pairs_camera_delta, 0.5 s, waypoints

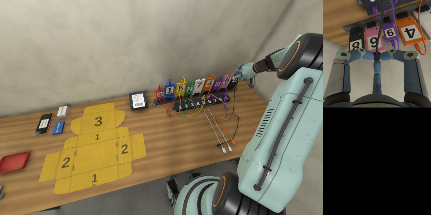R 483 -202 798, -15 5 99, -82 -56 -9, 16, tips 0 -17 132, 13 9 131, -13 8 132. Base. Camera 1509, 0 -58 -82

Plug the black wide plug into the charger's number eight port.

position x=-2 y=-36 z=+53 rotation rx=+4.5 ry=-0.3 rz=-14.8 grip=-14 thumb thumb_x=+0 thumb_y=+2 thumb_z=-1 index index_x=-5 index_y=-5 index_z=-4 middle middle_x=+1 middle_y=+1 middle_z=+0 | base forward=+0 left=+0 turn_left=+0.0
